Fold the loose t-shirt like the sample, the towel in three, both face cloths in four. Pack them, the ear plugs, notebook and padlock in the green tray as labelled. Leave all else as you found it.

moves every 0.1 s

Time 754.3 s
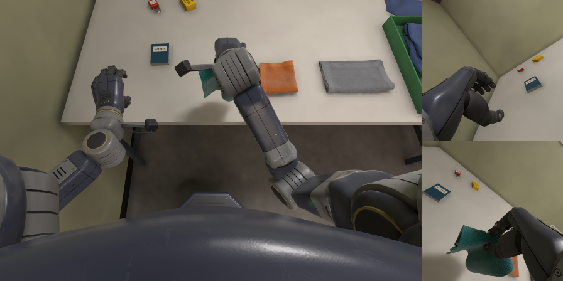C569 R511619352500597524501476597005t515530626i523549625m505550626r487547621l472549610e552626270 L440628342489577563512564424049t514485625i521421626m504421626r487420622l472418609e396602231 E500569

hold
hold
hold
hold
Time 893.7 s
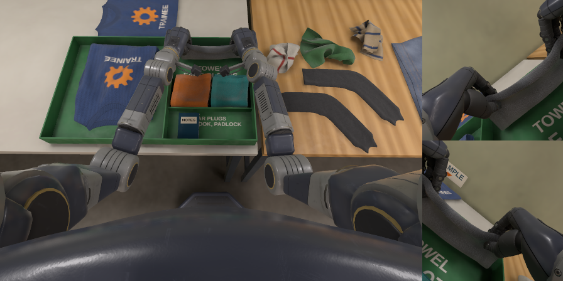C569 R525648402487579560482439577003t516533626i523551626m504551626r487548622l473549610e548623275 L483648403516579559480561424003t516468625i521450626m504450626r488453622l473451610e445622279 E500569

R500507492 L500508492499500500500
R500507492 L500508492
R501506493 L500506494
R500504495499500500500 L500504495
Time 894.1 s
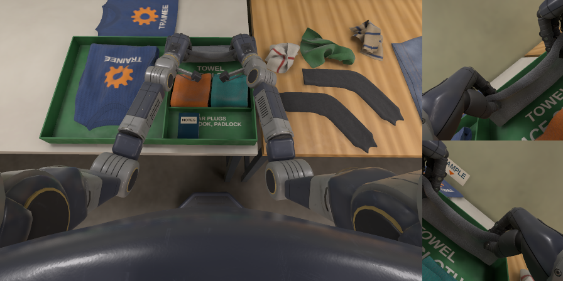C569 R525652399487580559482440578003t516533626i523551626m504551626r487548622l473549610e549624272 L483652400516579559480561423003t516468625i521450626m504450626r488453622l473451610e445623276 E500569

R500502497 L500502497499500501500
hold
L501499499500500500500
hold
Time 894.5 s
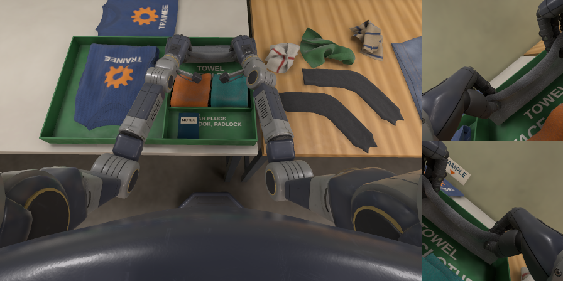C569 R525652399487580558482440578003t516533626i523551626m504551626r487548622l473549610e549625272 L483652400515580558479560423003t516468625i521450626m504450626r488453622l473451610e446624276 E500569

L500499499
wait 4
R500501498 L500500498
R500502497500500499500 L500502496
R500504495 L500504495499500500500
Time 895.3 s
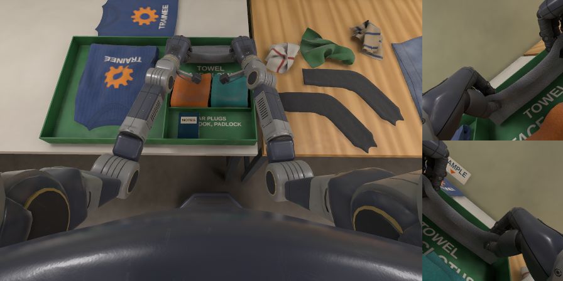C569 R525653398487580558482440578003t516533626i523551626m504551626r487548622l473549610e549625271 L483653399515580558479560423003t516468625i521450626m504450626r488453622l473451610e446624275 E500569

R500505494499500500500 L500505494
R500505493 L500505493499500500500
R500505494499500500500 L500505493498500500500
R500505494499500499500 L500506494
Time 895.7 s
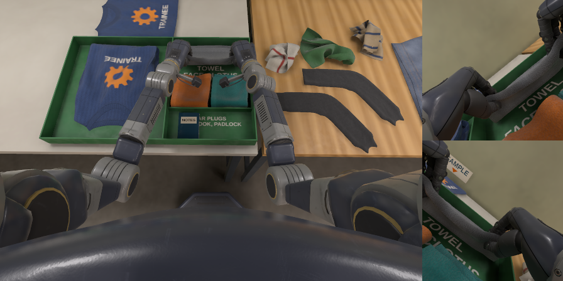C569 R525656396487581557482441579003t516533626i523551626m504551626r487548622l473549610e549625270 L483656397515581556479559422003t516468625i521450626m504450626r488453622l473451610e446625273 E500569

R500506493499500499500 L500506494499500500500
R500506493499500500500 L500506493499500501500
R500505494499500500500 L500505493499500501500
R500505494 L501505493
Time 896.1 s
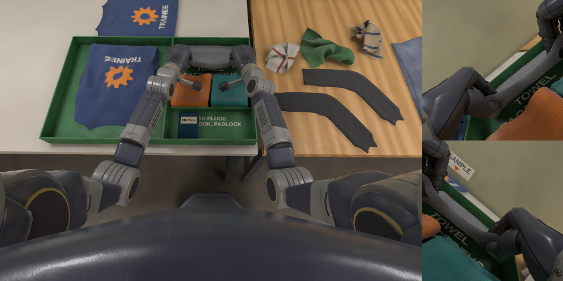C569 R525659393488582556482443580003t516533626i523551626m504551626r487548622l473549610e549626268 L483658394515582555479557421003t516468625i521450626m504450626r488453622l473451610e446625271 E500569

R500506494499500500500 L500505494499500500500
R501506494498500500500 L500506495498500500500
R500506495498500499500 L500506495
R500504496 L500505496499500501500
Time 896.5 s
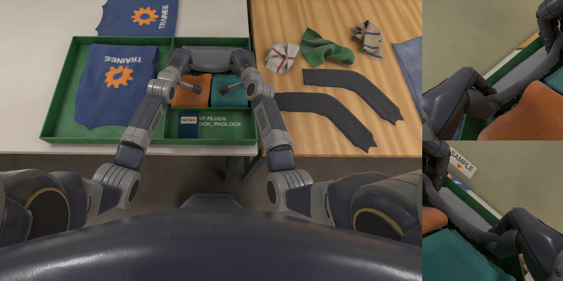C569 R525662391488583554481445581003t516533626i523551626m504551626r487548622l473549610e549626266 L483661392515583554479556420003t516468625i521450626m504450626r488453622l473451610e446626270 E500569

R500503497499500500500 L500504497499500501500
L500502498499500500500
R500500499
hold
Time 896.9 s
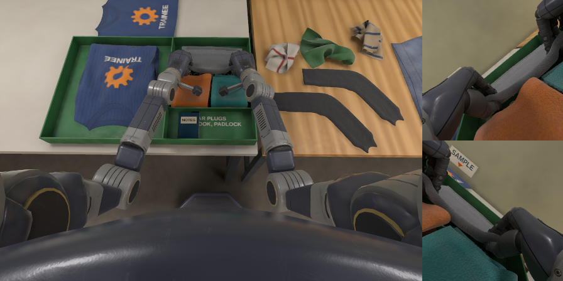C569 R525663391488584553481445582003t516533626i523551626m504551626r487548622l473549610e549626266 L483663392514584553479555419003t516468625i521450625m504450626r488453622l473451610e446626270 E500569

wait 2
R500500500 L500500500
R500500501
R500500502 L500500501
R500500503 L500500502
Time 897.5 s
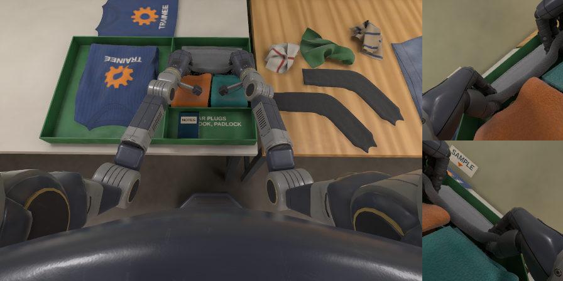C569 R525663392488584553481445582003t516533626i523551626m504551626r487548622l473549610e549626267 L483663392514584553479555419003t516468625i521450625m504450626r488453622l473451610e446626270 E500569

R501501504 L500500502
R501501504 L500500502501500500500
R500500504501500500500 L500501502
R500500504 L500501502
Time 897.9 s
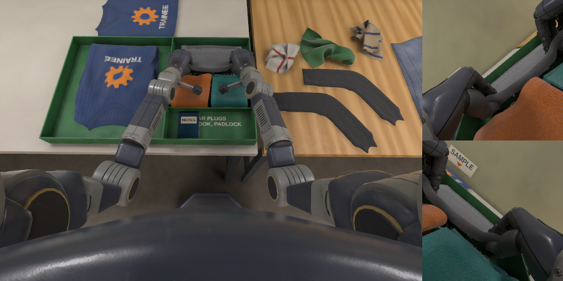C569 R525663394488583554481445581003t516533626i523551626m504551626r487548622l473549610e550626269 L483663394514583554479556420003t516468625i521450625m504450626r488453622l473451610e446625271 E500569

R500501503 L500501502500501500500
R500501503 L500501502
R500501503
R500500502 L500501501
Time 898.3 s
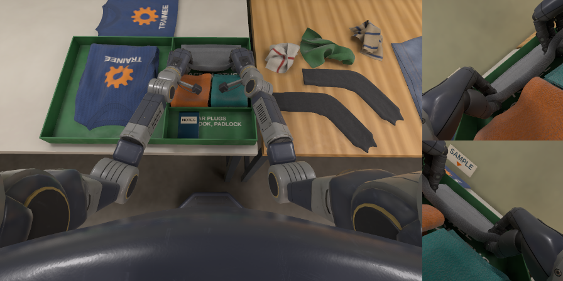C569 R525664396488583554481444581003t516533626i523551626m504551626r487548622l473549610e551625271 L483663394515583554478556420003t516468625i521450625m504450626r488453622l473451610e445625273 E500569

hold
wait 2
R500500500t502533487i497484493m501492496r500500499l499501500 L500500500t502469488i499515493m500508496r500499500l500499500
R499499501t501523492i498492496m501497497r500503500l499505500 L501499500t501479494i500507497m500502498r500495500l500496500
Rt500506498i500506500m500507499r501507499l499512500 L501499501t500494498i501492500m500493499r500488500l499490500
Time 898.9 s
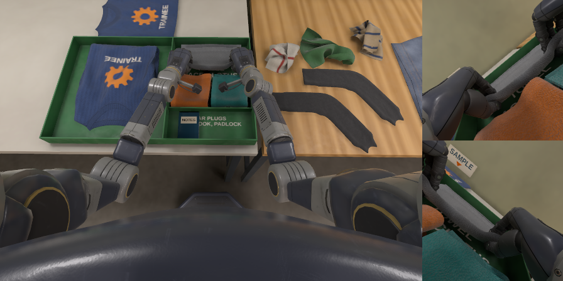C569 R525663396488583554481444581004t515533626i520552626m504551626r487549622l472550609e550625272 L483663395515583554478556420003t516467625i520449626m504449626r488452622l473450610e445625274 E500569

R499498501501499500500t500505499i501506500m500504499r500508500l500506500 L501498501t499495499i502493501m500494500r500493499l500492500
Rt499496499i500510499m500511499r500513500l500510500 L501497501501500500500t499503499i500486500m500488500r500489500l500491500
R500497500t499499499i499504498m500505499r500506500l501504500 Lt499501499i500495498m500494500r500495500
R499497500t499491499i500509498m500511499r500510500l499510500 L501498500t499508499i500491498m500489499r500490500l500493500
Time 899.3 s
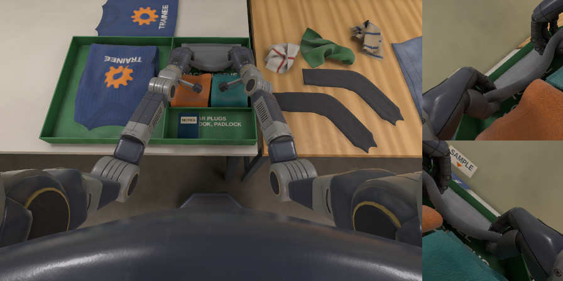C569 R525663396487583555481444581014t515533624i521562625m504562625r487561622l472561610e551625272 L483663395515583554478556420015t515467624i521436626m504438625r488439622l472439610e445624274 E500569

R499497500t499496499i500503500m500503500r500504500l500505500 L501497501t499504500i500499499m500497500r500496500l500494500
R499498500t500492500i500506501m500506501r500508500l500508500 Lt500508500i500495500m500494500r500492500l500492500
R499497500i500504501r500506500l501506500 L500498500500499500500i500496501r500494500l500492500
Rt500494500i500506500m500506500r500507500l501507500 L501498500t500506500i500494500m500495500r500493500l500493500
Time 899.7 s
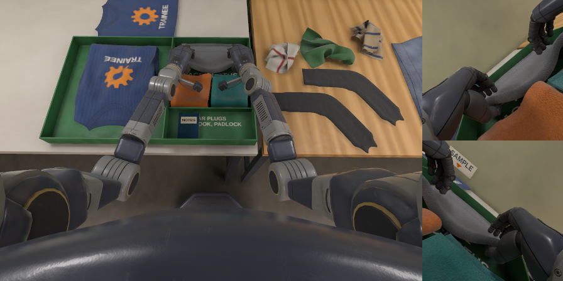C569 R524662397487583555481444580029t515525624i521568625m504569625r488569622l472570610e551625272 L483662396514583554478556420029t515475624i521432625m504431625r488431622l472430610e446624274 E500569

R500498500t500496500m500504500 L501498500i500496500
hold
L500499500
hold
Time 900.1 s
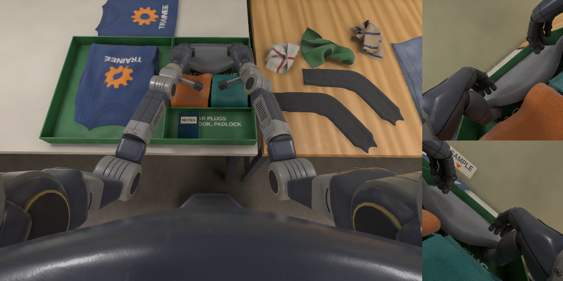C569 R524662397487583555481444580036t515521624i521572625m504572625r487573622l473574610e551624273 L484662396514583554479556420035t515478624i521428625m504428625r488427622l472426610e447624274 E500569

hold
hold
Rt500499500l500501500 L500499498t500501500m500499500l500499500
R499498498 L500498497
R499497496499501500500t500498500i500502500m500502500r500502500l500502500 L500498497t500502500i500498500m500498500r500498500l500498500
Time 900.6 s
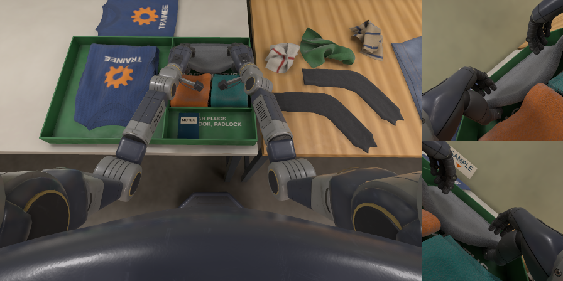C569 R524662397488583555481444581037t515521624i521573625m504573625r487573622l473575610e551624272 L484662396514583554478556420037t515479624i521428625m504427625r488427622l472425610e447624274 E500569

R499495493 L500496496499500500500
R499495492498500500500r500501500e489501494 L501495494
R500494492 L500495494499500500500
R500493493499500500500 L500494494499501500500
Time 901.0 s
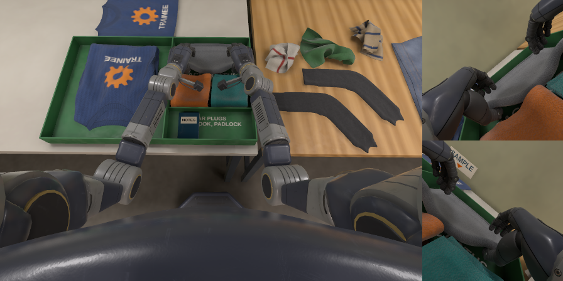C569 R524660394488584553481446582040t515519624i521574625m504574625r487575622l473576610e547625269 L484660394514584553478555419039t515480624i521426625m504426625r487425622l472424610e447625272 E500569

R500493494 L500493494
R499493494499500500500 L501493494499500500500
R500493493 L501493494
R500493493 L500492494499500500500
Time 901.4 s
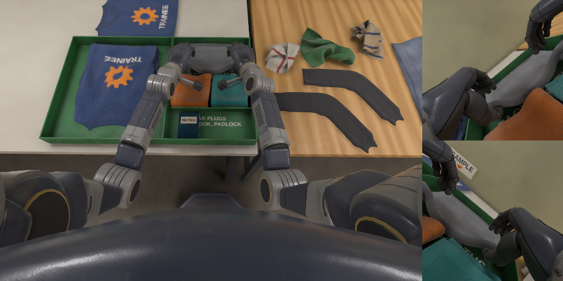C569 R524657391488585552481447583040t515519624i521574625m504574625r487575622l473576610e545626267 L484657392515584552478554419039t515480624i521426625m504426625r487425622l472424610e447626270 E500569

R501493494 L500493493
R500493493 L500493493
R500493493 L500493494
R500493494 L500492495
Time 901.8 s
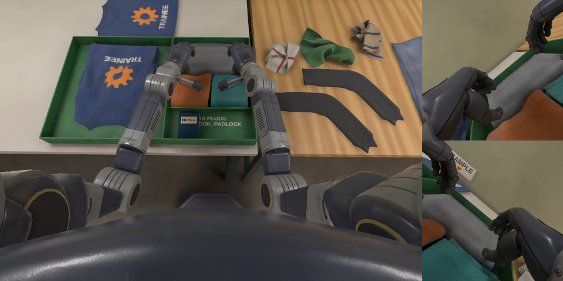C569 R524654389488585552481447583040t515519624i521574625m504574625r487575622l473576610e546626264 L484654389515585551478553418039t515480624i521426625m504426625r487425622l472424610e447626268 E500569

R500493494 L500493494
R500493494499500500500 L500493494
R500492494 L500493494500500501500
R500492494499500499500 L500492495499500501500
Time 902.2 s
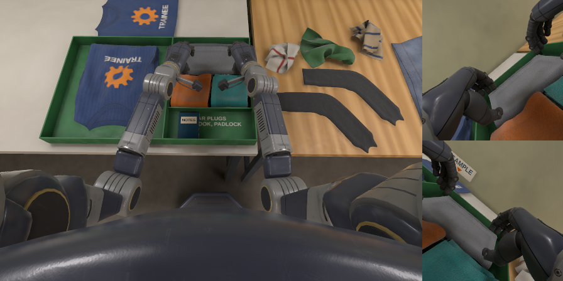C569 R524651387488585551481448583040t515519624i521574625m504574625r487575622l473576610e546627262 L484651387514585551478553418039t515480624i521426625m504426625r487425622l472424610e447627266 E500569

R500492494 L500492495
R500492495 L500492495499500500500
R499492495499500500500 L500493494
R499493495 L501492495
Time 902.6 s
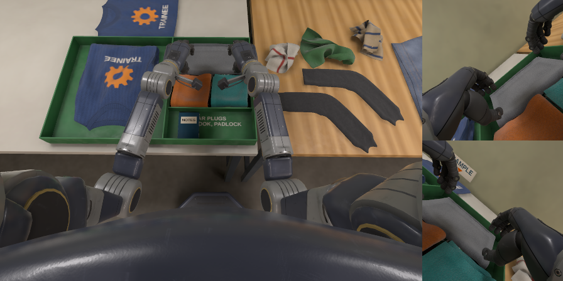C569 R524648385489586550481449584040t515519624i521574625m504574625r487575622l473576610e545627261 L484648385514586550478552417039t515480624i521426625m504426625r487425622l472424610e447627264 E500569

R500492495499500500500 L500492495499500500500
R501492495 L500492496
R500493496 L500493496499500501500
R500495497499500500500 L500495497
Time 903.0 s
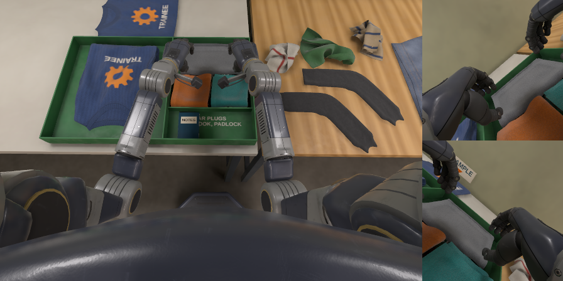C569 R524645383489587549481450584040t515519624i521574625m504574625r487575622l473576610e546627260 L484645384513586548477550417039t515480624i521426625m504426625r487425622l472424610e447627264 E500569

L500497498
hold
hold
hold
R499496499499500499500t500498500i500502500m500502500r500502500l500502500 L497496500499502500500t500501500i500499500m500499500r500499500l500498500
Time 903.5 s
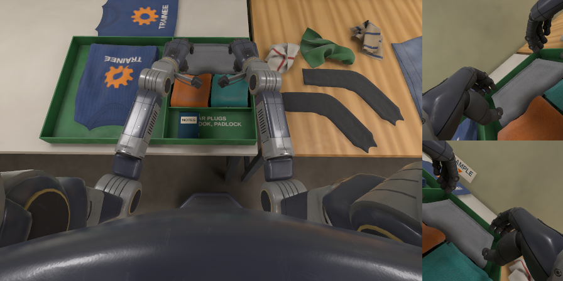C569 R524645383489587548481450585040t515519624i521574625m504574625r487575622l473576610e545627261 L483645383513587548477550417039t515480624i521426625m504426625r487425622l472424610e447627264 E500569

R498491500497499499500t500496500i500504500m500504500r500505500l500505500 L493492501497506501500t500504500i500497500m500497500r500497500l500496500
R497487502494497498500t500494500i500505500m500505500r500506500l500506500 L489487502495509502500
R496485503492496498500t500496500r500504500 L487485503494511503500t501504500i500496500m500496500r500496500l500496499
R496484504492496497500t500494500i500506500m500506500r500506500l500506499 L487485503493513503500
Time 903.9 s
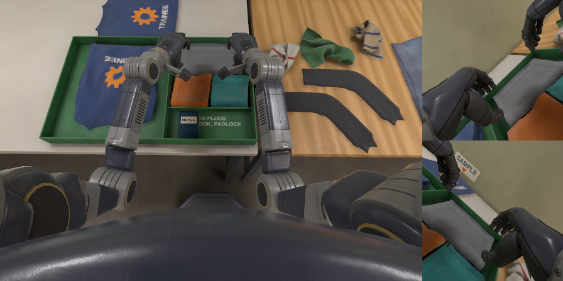C569 R523640384489591541477458588050t515514624i521579625m504579625r487580622l473582610e543626266 L479640385516590541466544417046t515484624i521422625m504422625r487422622l472420609e443626270 E500569

R496485503492496497500t500497500i500503500m500503500r500503500l500503499 L487486503493513503500t500504500i500496500m500496500r500496500l500497500
R496487503491497498500t500492500i500508500m500508500r500507500l500505500 L488486503494513503500
R496488504491497498500t500497500i500503500m500503500r500502500l500502500 L489487503494512504500t500503500i500497500m500497500r500497500l500497500
R496490504492496497500t501492500i500508500m500508500r500508500l500507499 L491490503495512505500
